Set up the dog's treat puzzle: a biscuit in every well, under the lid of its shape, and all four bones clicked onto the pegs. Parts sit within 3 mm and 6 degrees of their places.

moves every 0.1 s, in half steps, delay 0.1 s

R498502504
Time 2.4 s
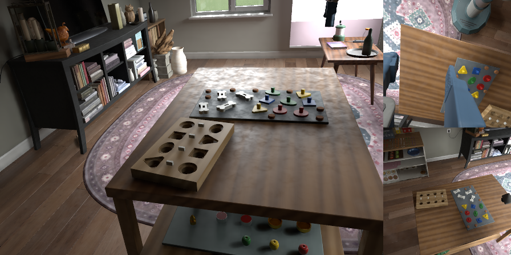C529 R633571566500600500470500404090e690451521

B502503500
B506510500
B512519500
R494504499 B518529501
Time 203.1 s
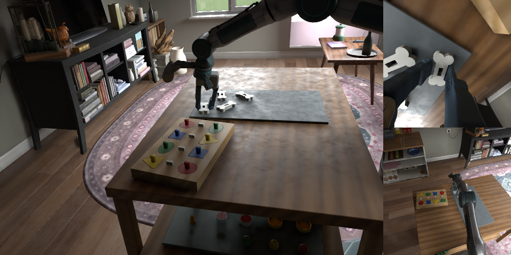C529 R497632524487598514401487502032e586532477

hold
R503496498501500502468
hold
hold
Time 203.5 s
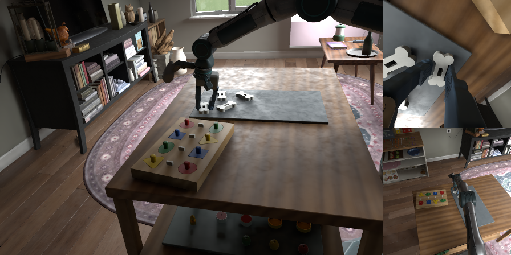C529 R497632524486598514401486502031e586532477

hold
hold
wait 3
R502474499
R501450494500498500500
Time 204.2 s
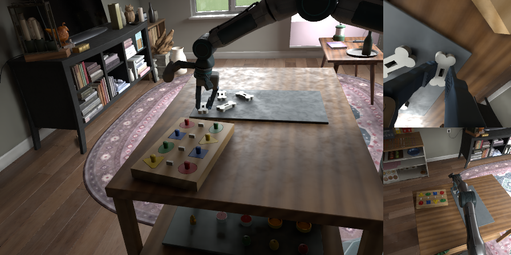C529 R497632524486598514401486502022e586532477

R497428476500492500500
R493430450499486498500
R483452423502476499500
R480482407502468499500
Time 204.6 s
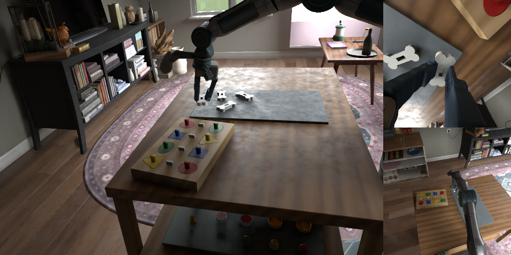C529 R496620519486598514401486497022e588525474

R477498399500464500500
R476496397497462499500
R478496396497462499500
R479496398500464500500
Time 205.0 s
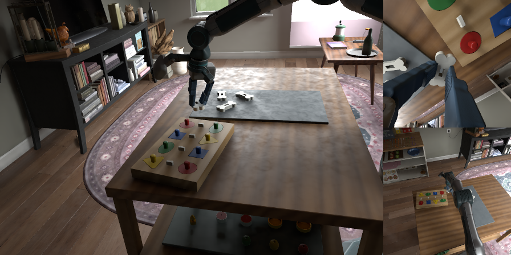C529 R491619499483598510405487472022e587520464

R480498399500464500500
R479498398498462501500
R477498399498462501500
R477496399498464501500
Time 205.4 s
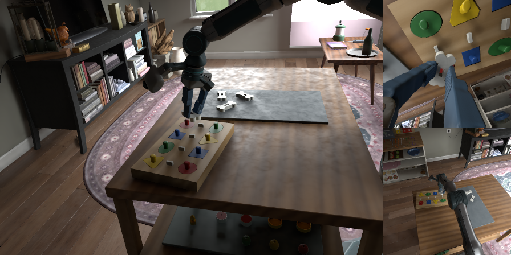C529 R486619478481598505416487448022e585518455

R477498399499464498500
R478498400500464500500
R480498399500464500500
R480496399498464501500
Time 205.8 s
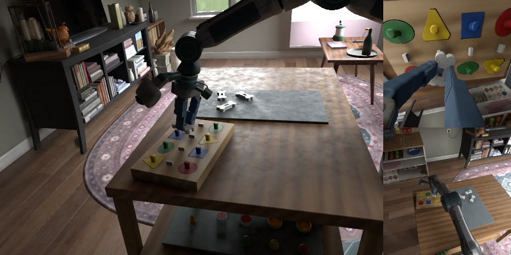C529 R481619457481598501432487427022e582521446

R479498398498464501500
R480498399498466501500
R483500407498476501500
R484502421497486499500
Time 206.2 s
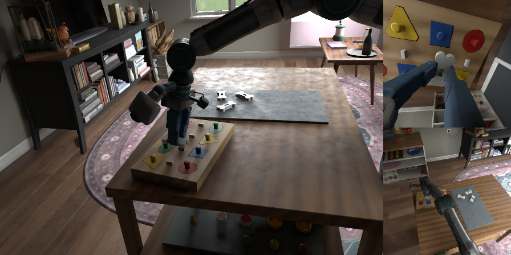C529 R476619436481598496453487412022e579525437

R488510442
R494518464500498500500
R499516484
R501508494
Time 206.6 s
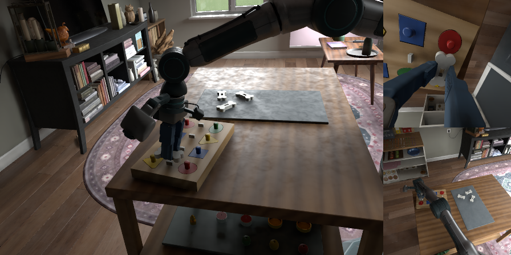C529 R473622422482598494459487410022e577533431

R503500501498500501500
hold
hold
hold
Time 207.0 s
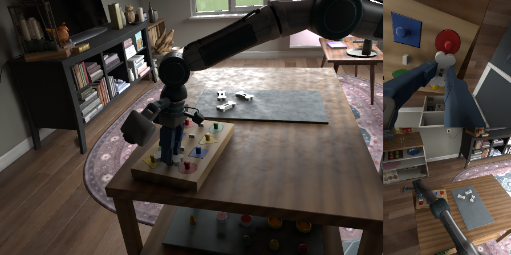C529 R473623422482598494459487410022e577533430

R503498501
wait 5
R504496502
R505496504
hold
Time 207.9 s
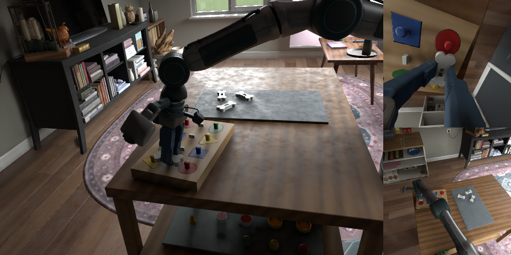C529 R473623422482598494459487410022e576533430

hold
hold
R506496501500498500500
R506496499500496500500
R506500499
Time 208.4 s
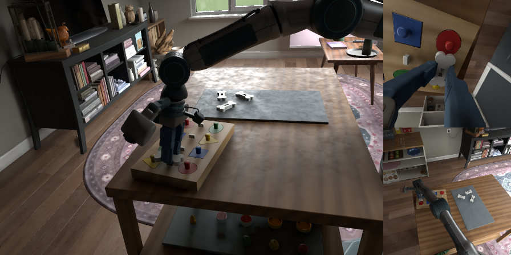C529 R473623422482598493460487409022e577533431

R504504500
R504506502
R504506502
hold
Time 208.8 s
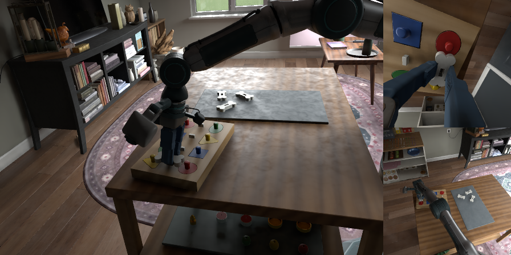C529 R473624421482598493461486409022e577533430

hold
R505498504
hold
hold
R505500504
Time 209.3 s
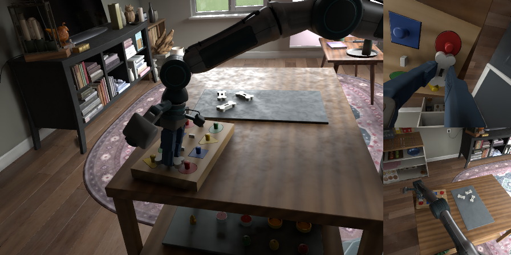C529 R473625421482598493461486409022e577533431

R505506504
R505512504
R505514504
R505516504
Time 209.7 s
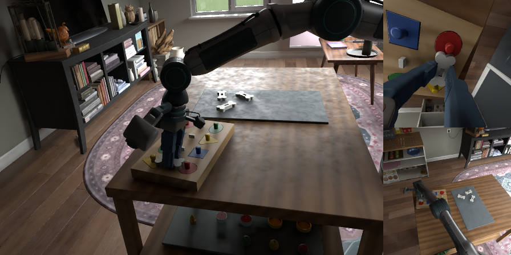C529 R473626421482598493461486409022e576534431

R505522504
R505522504
hold
hold
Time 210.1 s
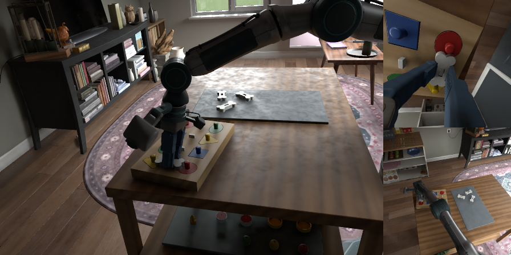C529 R473627421482598493461486409022e576535431

R505510504
R505498504
R505494504
R505492504
hold
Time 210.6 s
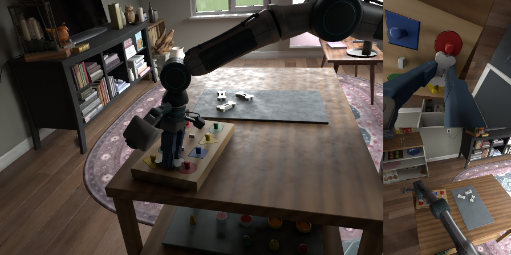C529 R473627421482598493461486409022e576534431

hold
hold
R506496501500500500500
hold
hold
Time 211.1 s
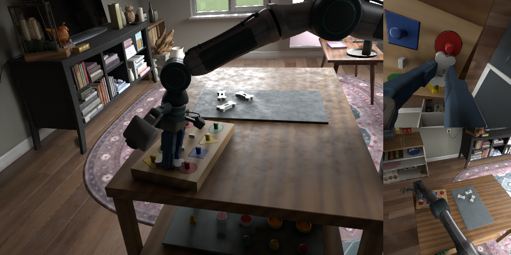C529 R473627421482598493461486409022e576534431

hold
R504496502500500500510
hold
hold
hold
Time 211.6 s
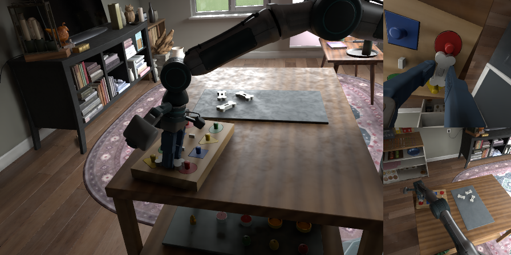C529 R473626421482598492461485409032e576534431

R505488504
R507466507503498501500
R514448522503496501500
R529448550502492499500
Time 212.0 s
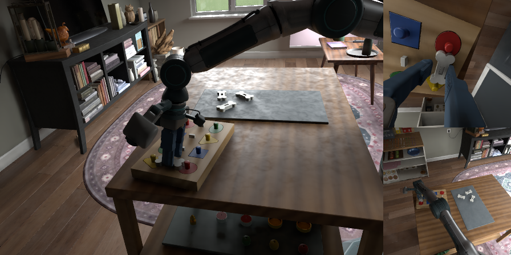C529 R473623422482598493462486409032e577532431

R545468576498484497500
R550486592498474497500
R552494595500468496500
R553496594500466496500
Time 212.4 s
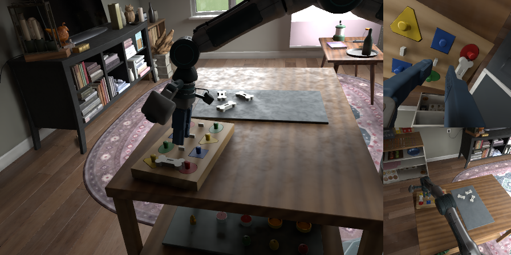C529 R482617438484598490475486404032e581521438

R553498594499466494500
R555498596500468493500
R555498596501468494500
R555496596501466494500
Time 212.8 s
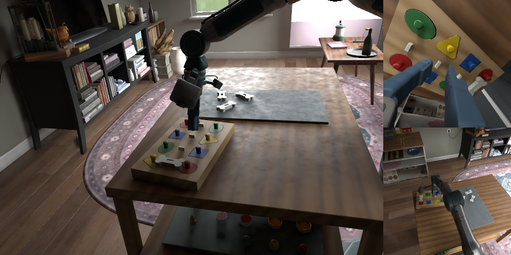C529 R493618457490599487498486401032e585516449

R556498597501466494500
R553498597501466494500
R553496597501468494500
R553496597503468493500
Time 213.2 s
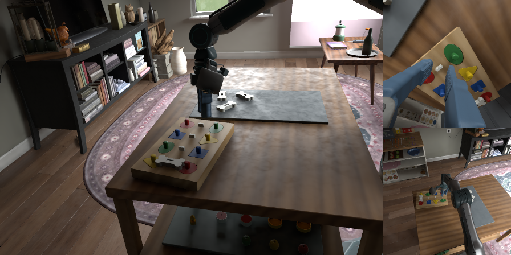C529 R503617478497599485522486404032e589514460

R553498597503466493500
R553498594503466493500
R553498594504468495500
R552498595502470496500
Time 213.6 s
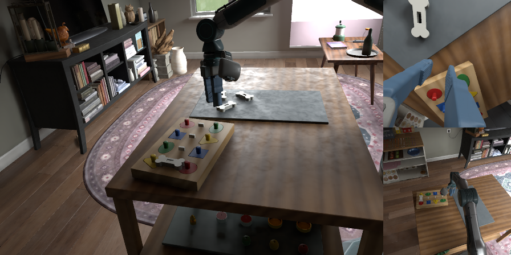C529 R514617498504599486545486412032e592515470

R550500592502474496500
R544502583502484496500
R537506564503492498500
R525516541
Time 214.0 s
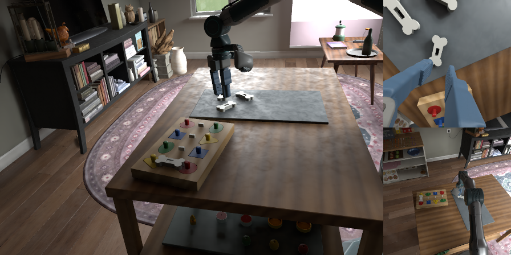C529 R524618516508599488558486420032e595517479

R513522520
R504516507
R503506501
R503500498
